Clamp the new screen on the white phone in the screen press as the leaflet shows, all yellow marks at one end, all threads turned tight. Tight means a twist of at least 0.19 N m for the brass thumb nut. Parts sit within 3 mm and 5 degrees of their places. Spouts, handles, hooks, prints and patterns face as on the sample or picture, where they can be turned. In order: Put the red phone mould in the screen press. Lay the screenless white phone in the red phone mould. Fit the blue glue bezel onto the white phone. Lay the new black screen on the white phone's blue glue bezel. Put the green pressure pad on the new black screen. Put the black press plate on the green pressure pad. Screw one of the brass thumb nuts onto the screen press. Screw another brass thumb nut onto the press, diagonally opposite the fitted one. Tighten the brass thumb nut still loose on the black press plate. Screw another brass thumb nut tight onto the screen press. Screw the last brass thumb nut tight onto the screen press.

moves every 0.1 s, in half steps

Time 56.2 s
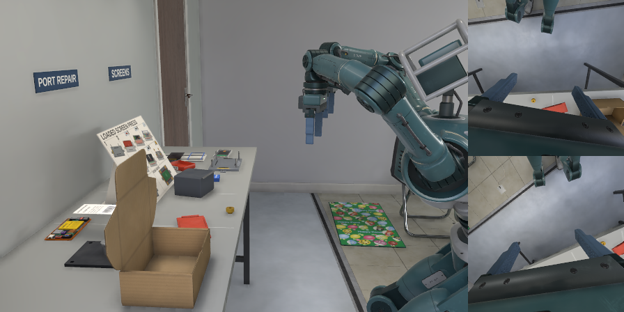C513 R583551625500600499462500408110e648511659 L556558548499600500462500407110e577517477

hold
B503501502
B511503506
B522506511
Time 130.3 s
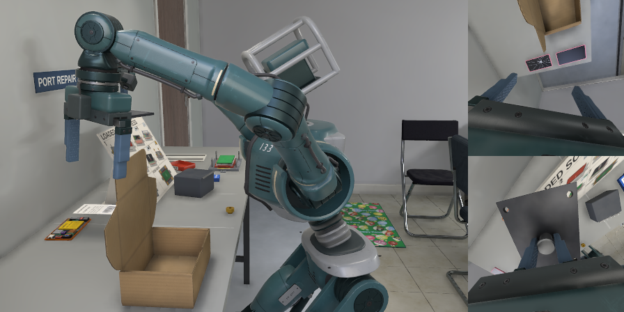C513 R410539583500600499562501579032e473516611 L441544422487599500582510444110e516520422

R499490510
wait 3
R501496499
hold
hold
R503496497
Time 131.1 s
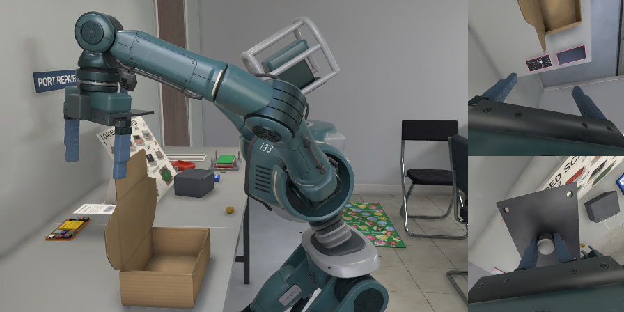C513 R410539583500600499562500578032e473516610 L441544422487599500582510444110e516520422

hold
hold
hold
B500499497
B499497487
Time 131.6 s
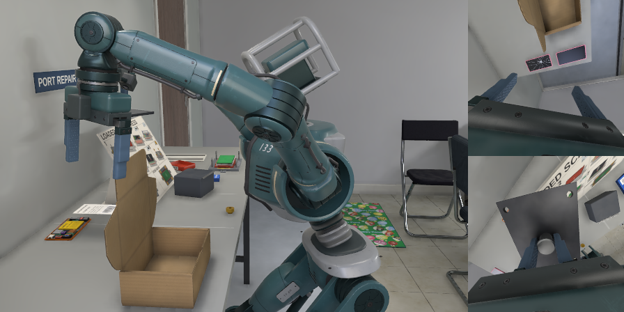C513 R410539583500600499562500578032e473516611 L441544422487599500582510444110e516520422

B499494472
B498491457
B497489445
B496487436
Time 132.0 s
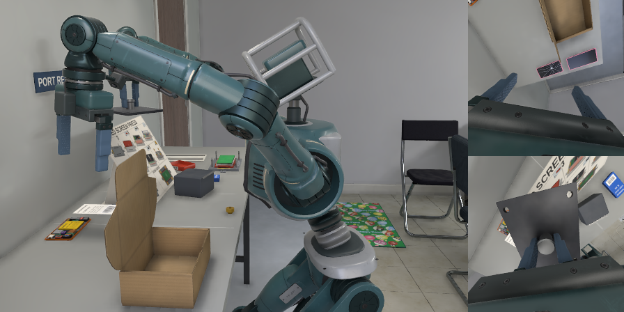C513 R417539602500600499571500571032e482516622 L429544438487599501575510435110e503520430

R503494500 B496485429
B496485426
B496485426
B496486428
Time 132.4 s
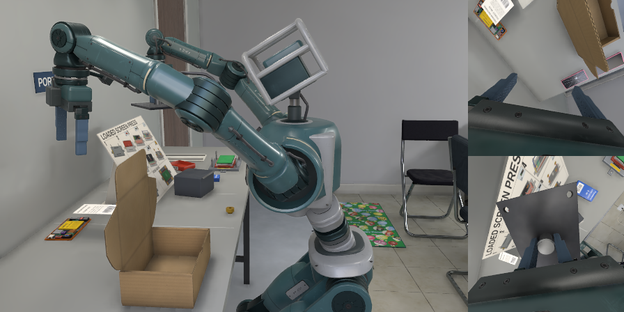C513 R435539635500600499584501554032e503516640 L412544472488599504559510420110e483520448

B496487434
B497489444
B498491456
B499493469
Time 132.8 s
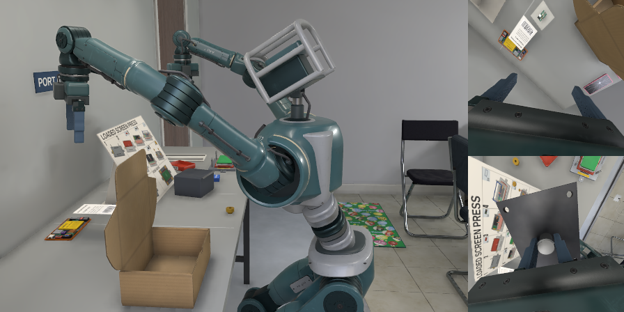C513 R455539658500600499592501539032e523516652 L404544502489599505545510411110e470520466

B499496484
hold
hold
hold
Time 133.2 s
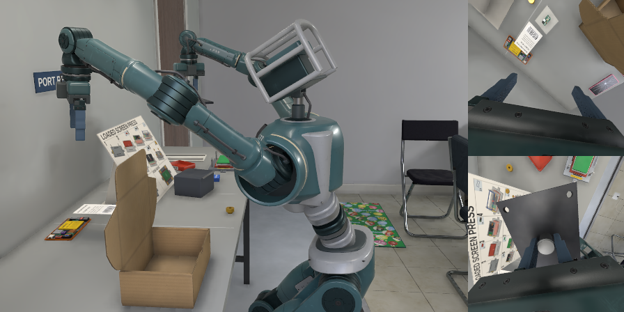C513 R458539661500600500593501537032e526516653 L403544506489599506542510410110e468520469

hold
R501496501
hold
hold
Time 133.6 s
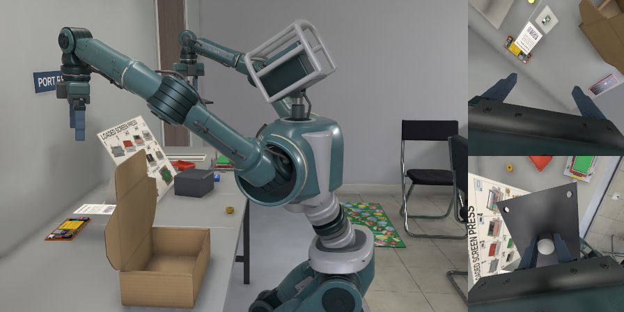C513 R458539661500600499593500536032e526516653 L403544506489599506542510410110e468520469

R504504510
R509514523
R516534546500504500500
R522550566500508500500
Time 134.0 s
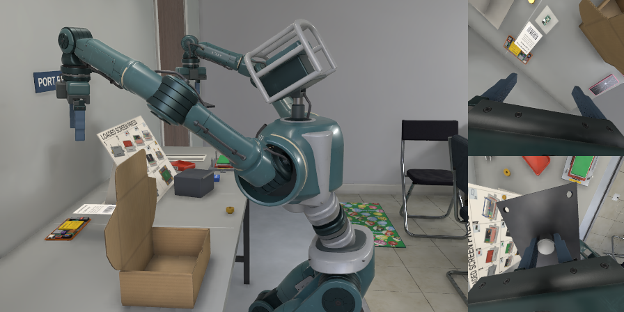C513 R460544668500600500594500535032e529517657 L403544506489599506542510410110e468520469

R528562580500514500500
R529566587500516500500
R531568589500518500500
R529568587500520500500
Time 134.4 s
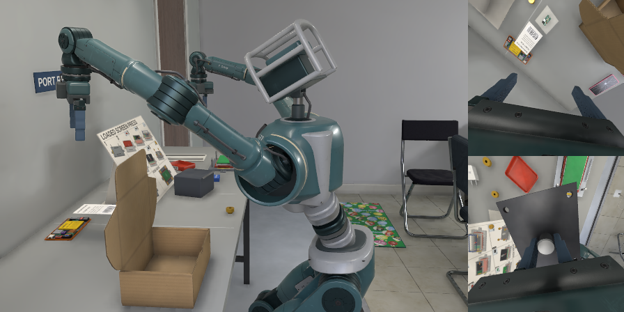C513 R467560687500600500597500523032e536525667 L403544507489599506542510410110e468520469

R529568587500522500500
R529568587500522500500
R529568590500522500500
R528566589500520500500
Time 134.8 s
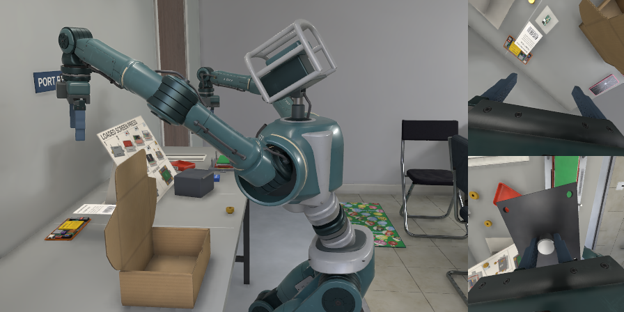C513 R473575706500600499600500507032e540533674 L403544507489599506542510410110e468520469

R528566589500520500500
R528568589500520500500e493552518
R528566586501518501500
R527566582500516500500
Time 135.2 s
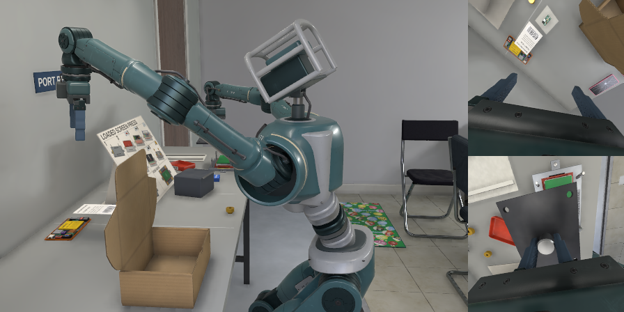C513 R479591725500600500600500493032e538543678 L403544507489599506542510410110e468520469

R521556565500510500500
R515548548501506499500
R507534527
R502520510
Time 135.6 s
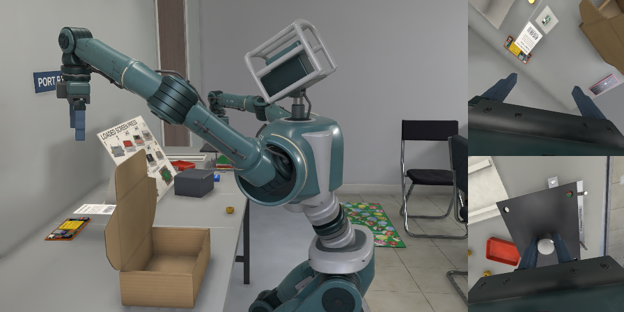C513 R482601734501600500599499489032e532551678 L403544507489599506542510410110e468520469

R500506500
hold
hold
hold
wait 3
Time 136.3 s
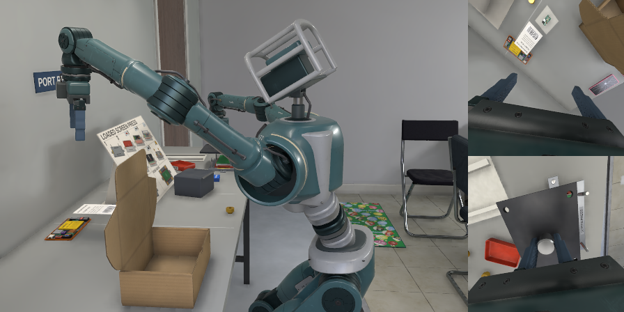C513 R482602734501600500599499489032e532552678 L403544507489599506542510410110e468520469

R511498494
R525500491
R542504488500500503500
R548506485e584506523
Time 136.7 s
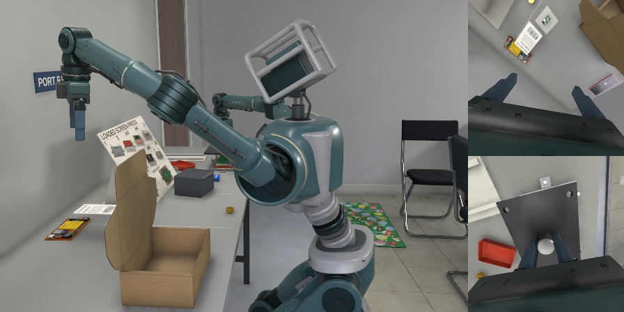C513 R488604732500600500599500489032e542550681 L403544507489599506542510410110e468520469

R537508488
R518506493
R506502494
hold
